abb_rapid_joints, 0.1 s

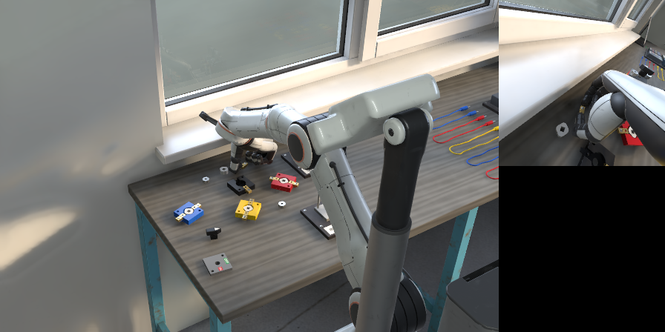R joints 3 44 75 -59 48 89, 837 -125 3, 22 8 -97, 36 -93 1, 11, tips 24 44 155, 25 91 157, 9 62 105, -14 57 94, -30 55 85. Torso joints 348. Base. Camera -514 642 1128, 70 -41 -59, -50 -86 0
MoveAbsJ [2.6,44.5,75.5,-58.8,48.4,88.6], vmax, fine, tool0;
g_MoveTo 11.2;
Set_thumb [24.2,44.1,154.9];
Set_index [24.7,91.3,156.6];
Set_middle [9.2,61.8,105.3];
Set_ring [-14.0,57.2,94.0];
Set_little [-30.0,55.3,84.7];
Set_torso [348.1];
Set_base [0.0,0.0,0.0];

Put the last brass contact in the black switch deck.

g_MoveTo 9.1;
Set_thumb [24.7,43.9,154.9];
Set_index [24.7,86.2,156.7];
Set_middle [9.2,61.8,105.5];
Set_ring [-14.1,57.3,93.4];
Set_little [-29.6,55.2,84.7];
Set_base [0.0,0.1,0.0];
